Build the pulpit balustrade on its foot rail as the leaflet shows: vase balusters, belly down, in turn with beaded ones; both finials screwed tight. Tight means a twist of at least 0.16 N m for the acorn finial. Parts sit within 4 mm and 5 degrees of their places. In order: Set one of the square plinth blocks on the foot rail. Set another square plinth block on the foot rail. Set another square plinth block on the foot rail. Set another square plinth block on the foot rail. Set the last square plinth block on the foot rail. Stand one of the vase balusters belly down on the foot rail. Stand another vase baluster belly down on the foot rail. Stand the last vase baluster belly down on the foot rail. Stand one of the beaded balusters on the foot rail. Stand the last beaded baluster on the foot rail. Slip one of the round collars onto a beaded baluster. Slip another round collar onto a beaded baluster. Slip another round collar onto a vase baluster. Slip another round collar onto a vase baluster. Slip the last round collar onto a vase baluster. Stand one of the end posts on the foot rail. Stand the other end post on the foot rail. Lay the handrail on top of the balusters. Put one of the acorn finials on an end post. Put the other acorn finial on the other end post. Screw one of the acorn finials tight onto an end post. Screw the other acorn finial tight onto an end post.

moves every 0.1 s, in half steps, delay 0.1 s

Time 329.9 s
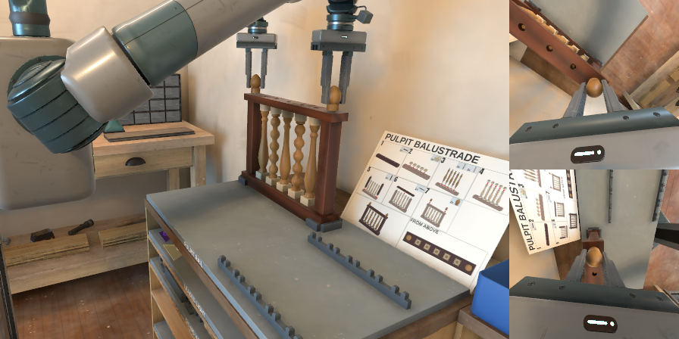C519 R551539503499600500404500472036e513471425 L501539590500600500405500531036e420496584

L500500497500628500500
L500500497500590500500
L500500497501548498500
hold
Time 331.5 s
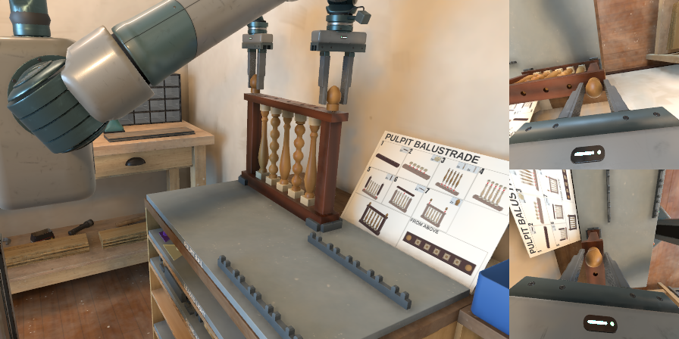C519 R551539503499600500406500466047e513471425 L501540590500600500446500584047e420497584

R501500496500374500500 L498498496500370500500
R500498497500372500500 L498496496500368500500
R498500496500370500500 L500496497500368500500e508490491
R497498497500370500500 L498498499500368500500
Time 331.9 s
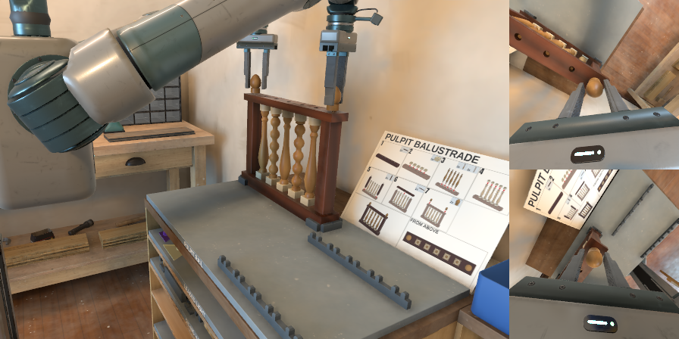C519 R551539503499600500454499411047e516475425 L501540590500600500403500523047e419493583

R497498497500370500500 L497498497501368498500
R497498497500370500500 L498496496501368498500
R498498496501370498500 L498496496501368498500
R498500496502370501500e510522503 L498498496500366500500e505488491
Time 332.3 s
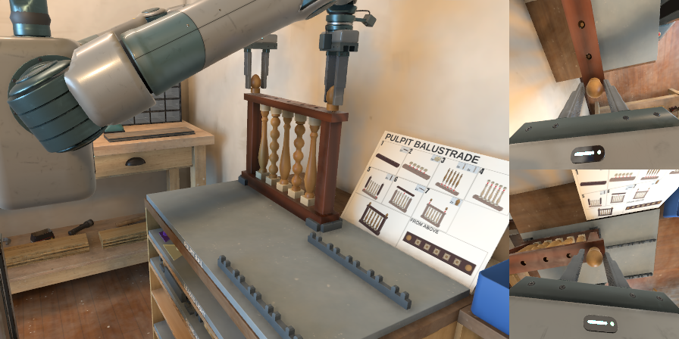C519 R551539503500600499530499405047e519479424 L501540590500600500415500447047e418491583

R498500496502370501500 L498498496500366500500
R498498496500370500500 L498496496500368500500
R497498497500370500500 L497496497501368498500
R498498496500372500500 L497498497501368498500
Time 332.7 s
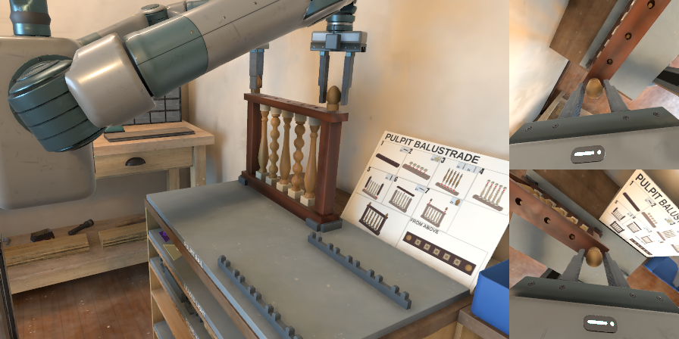C519 R551539503500600499589500454047e521482423 L501540590499600500479500402047e418489582

R500498497500372500500 L498498499501368498500
R500498497500370500500 L500498497500368500500e508486488
R498500496500370500500 L498498496500368500500
R498498496500370500500 L498496496500366500500
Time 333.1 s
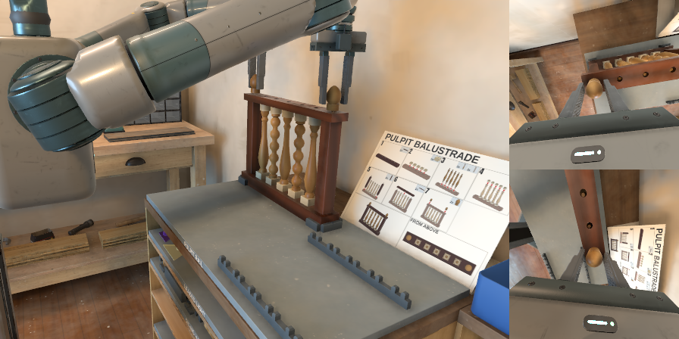C519 R551539503500600499596500529047e522485423 L501540590500600500555500417047e417487581

R497498497502370501500 L498496496500366500500
R497498497500370500500e502516510 L498496496500368500500
R497498497500370500500 L497498497500368500500
R497498497500370500500 L498498496500368500500e509484487
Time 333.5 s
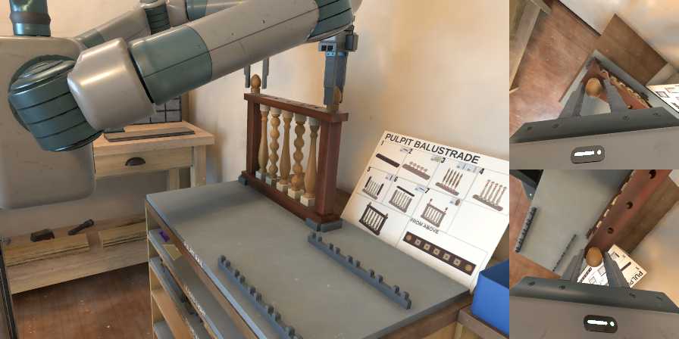C519 R551539503500600500556500583047e524488423 L501540590499600500596500472047e417484580

R497498497500372500500 L497496497500368500500
R498498496500374500500 L498496496500370500500
R498498496500374500500 L498498496500372500500
R500498497500374500500 L500498497500372500500
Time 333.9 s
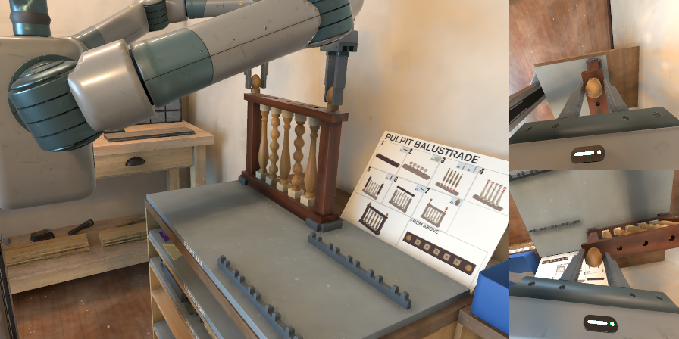C519 R551539503500600500473500596047e524490423 L501540590500600499582501557047e416481579

R497498497500376500500 L498498499500374500500
R497500497500410500500 L497498497500408500500
R498500496500452500500 L498496496500450500500
L498496496
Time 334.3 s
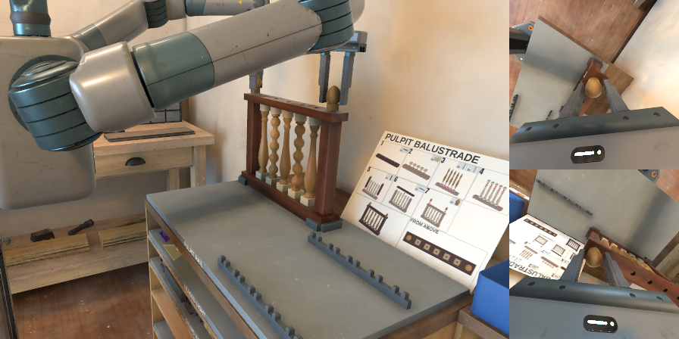C519 R551539503499600500420499560047e525492424 L501540590500600499530501595047e416478577

R498498496498496499485 L498496496500496500485
hold
hold
hold
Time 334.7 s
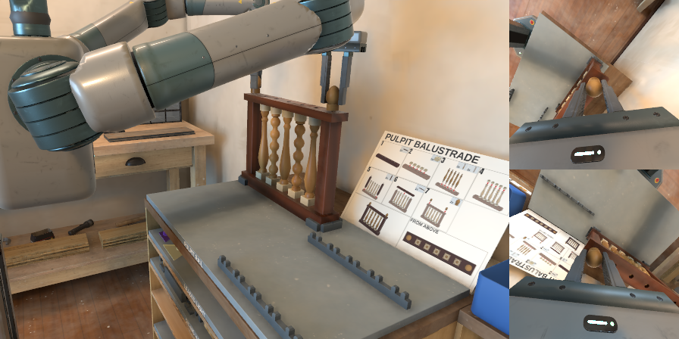C519 R551539503500600500418500557037e525493424 L501539590500600499526501596036e416478577

R498498499501506498500 L497498497500506500500
R498498499501542498495 L497498497500542500495
R498498496500588500500e495490506 L497498497500588500500
R498498496500622500500 L497498497502620501500
R498498496500634500500 L498498499502634501500
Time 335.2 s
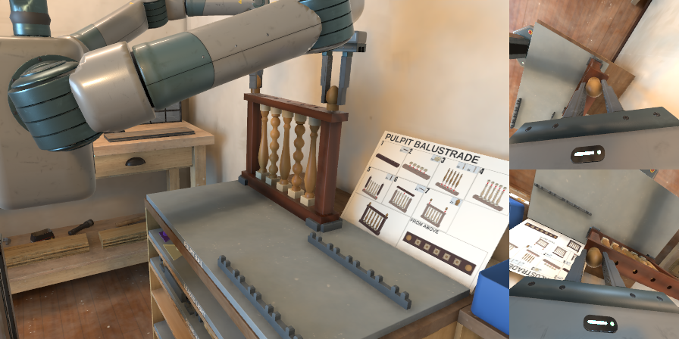C519 R551539503500600500432500573037e525492424 L501539590500600499547501589036e416479578

R498498496500638500500 L498498499500638500500
R498498496500638500500 L498498499500638500500
R498498496500638500500 L500498497500638500500
R498498496500638500500e491486508 L498498496501638498500
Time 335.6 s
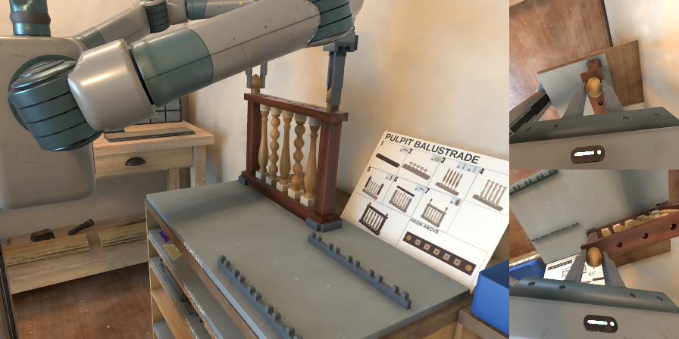C519 R551539503500600500507500600037e524490423 L501539590499600499596501527036e417483579

R498498496500640500500 L498500496501640498500
R498498496500640500500 L498500496500640500500
R497498497500638500500 L500498497500638500500
R497498497500638500500 L500498497500638500500e510514501
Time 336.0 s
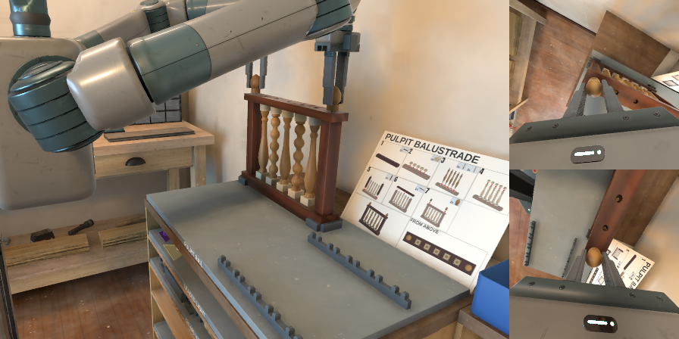C519 R551539503500600500578500562037e523487423 L501540590499600500585501447036e417486581

R497498497500638500500 L500500497500638500500
R498498496500640500500 L498500496500640500500
R498498496500640500500e489484509 L498500496500640500500
R498498496500640500500 L500500497500640500500
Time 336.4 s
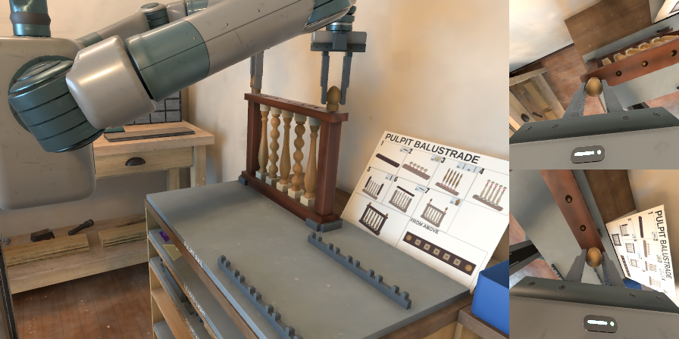C519 R551539503500600500599500484037e522484423 L501540590500600500518500402036e418488582

R497498497500638500500 L500500497500638500500
R497498497500638500500 L500500497501638498500
R500498497500638500500 L498500496501638498500
R500498497500638500500e484482513 L498500496501640498500
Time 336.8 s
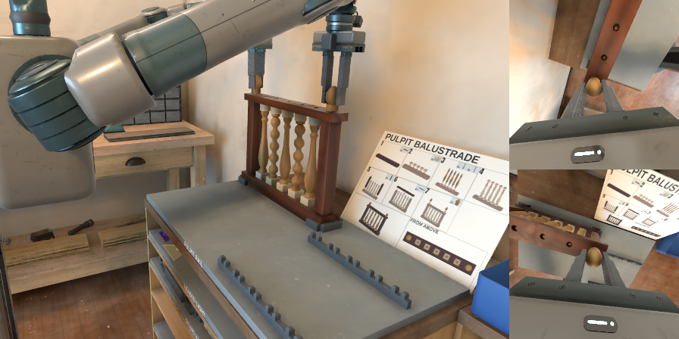C519 R551539503500600500555500416037e520480423 L501540590500600500439500420036e418491583

R500498497501638498500 L500500497500640500500
R497498497501640498500 L500500497500638500500e511508496
R497498497500640500500 L500500497501638498500
R498498496500640500500 L498500496501638498500
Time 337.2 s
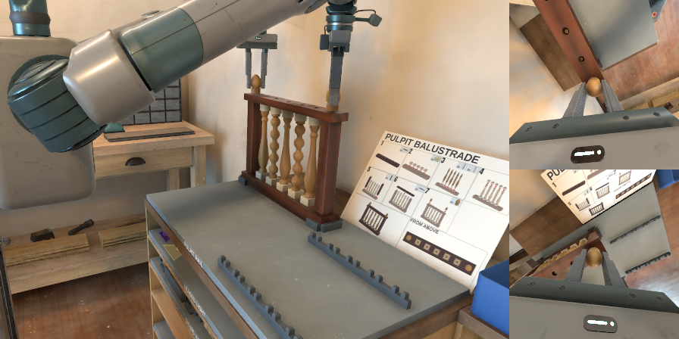C519 R551539503500600500485500401037e517476424 L501540590500600500402500481036e418493583

R500498497500638500500 L500498497501640498500
R500498497500638500500 L500498497500640500500
R498498496500638500500 L498498496500640500500
R498498496500634500500 L498498496500634500500
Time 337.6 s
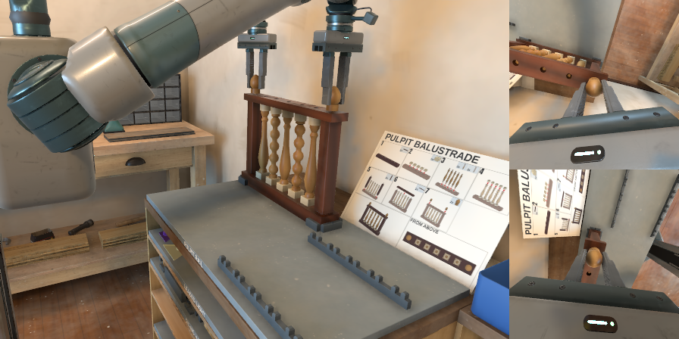C519 R551540503500600500411500454037e515472425 L501540590500600499427501568036e419495584

R498498496500598500500 L498498496500596500500
L498498496500552500500
R498498496500518500500
hold
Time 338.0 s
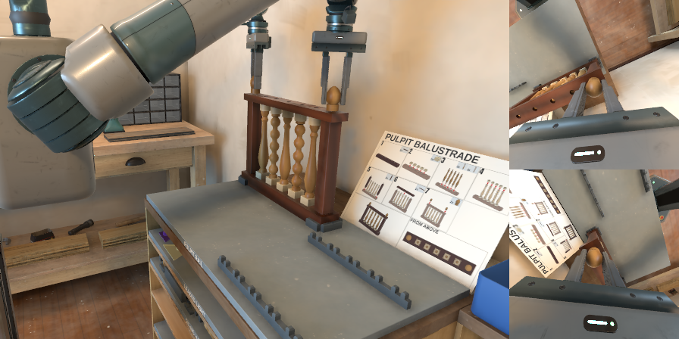C519 R551540503500600500401500514037e512469426 L501540590500600499480501598036e419497584

hold
R497498497500500500511 L497498497500500500511
hold
hold
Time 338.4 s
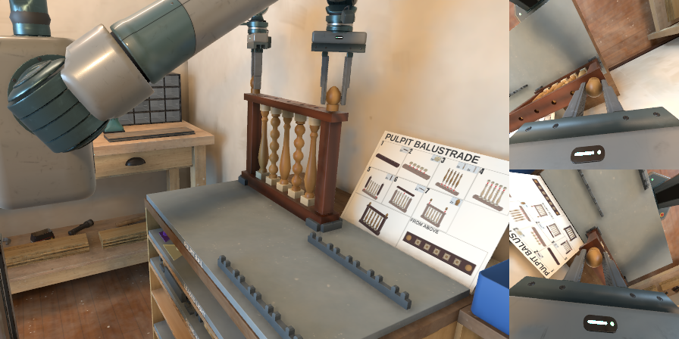C519 R551540503500600500401500516048e512469426 L501540590500600499482501598038e419497584

hold
R498498496500494500500 L498498496501494498500
R498498496500458500500 L498498496501458498500
R498498496500414500500 L500498497500414500500e504490493
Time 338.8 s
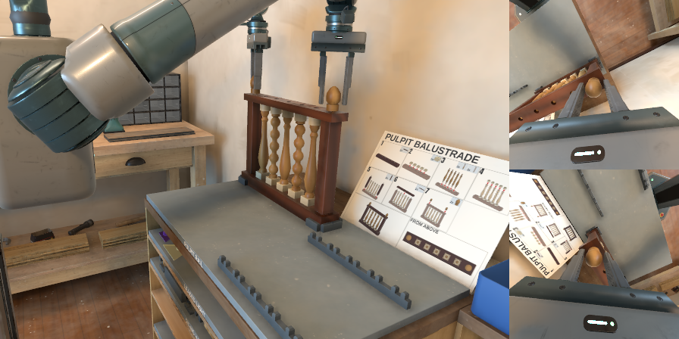C519 R551540503500600500401500515048e512469426 L501540590500600499481501598047e419497584

R500498497500380500500e516528503 L500498497500380500500
R501498496500366500500 L501496496500366500500
R500500494500362500500 L498496496500362500500
R498500496500362500500 L498496496500362500500
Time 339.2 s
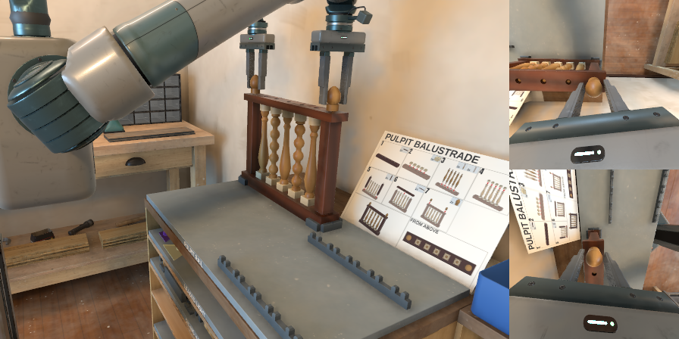C519 R551539503500600500410500456048e514472425 L501540590500600500429501570047e418495584

R498498496500362500500 L498498496500362500500
R497498497500362500500 L498498496500362500500
R498498496500362500500 L498498496500360500500
R498500496500362500500e513526503 L497498497500360500500e504488493
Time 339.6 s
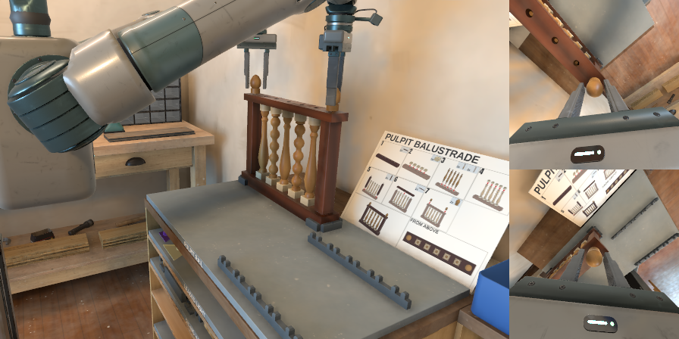C519 R551539503500600499472499404048e517476424 L501540590500600500400500495047e418493583

R500498497502362501500 L498498496501360498500
R500498497502362501500 L498496496501362498500
R497498497502362501500 L498496496501362498500
R498498496501362498500 L498498499498362499500
